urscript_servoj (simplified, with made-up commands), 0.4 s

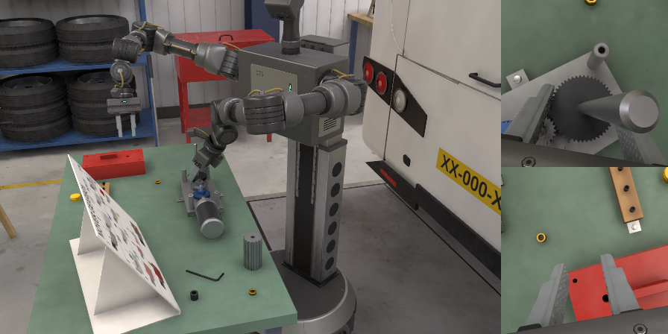R joints 119 61 -113 114 -61 15 -91, 520 -331 1006, 23 35 -91, 84 -54 0, 33. L joints 98 6 -105 120 -50 -22 -51, 417 -81 906, 18 -50 -85, -94 -35 0, 60. Torso joints 690. Base. Camera 1262 1070 1633, -62 -65 -45, -72 69 -1
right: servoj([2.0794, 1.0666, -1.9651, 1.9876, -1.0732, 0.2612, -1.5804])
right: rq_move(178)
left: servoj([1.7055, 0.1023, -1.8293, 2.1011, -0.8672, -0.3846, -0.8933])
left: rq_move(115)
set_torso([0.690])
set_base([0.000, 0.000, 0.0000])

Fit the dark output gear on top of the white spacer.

left: servoj([1.7044, 0.1029, -1.8298, 2.1026, -0.8672, -0.3861, -0.8933])
left: rq_move(81)
set_base([0.000, 0.000, 0.0001])
